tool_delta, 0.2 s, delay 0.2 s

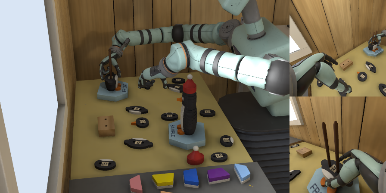R -165 727 1636, 25 68 -69, -94 0 -34, 41, tips 13 3 105, 13 76 106, 5 38 53. L 11 583 1228, 3 86 50, 100 0 -5, 47, tips 13 1 105, 13 -80 106, 5 -37 62. Base. Camera 805, -1 45 89, 100 2 0

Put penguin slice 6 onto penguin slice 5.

R494498443499498500515t499489499i500510499m500499507 L500500500500500500499t500499500i500501500m500500500 B500500500
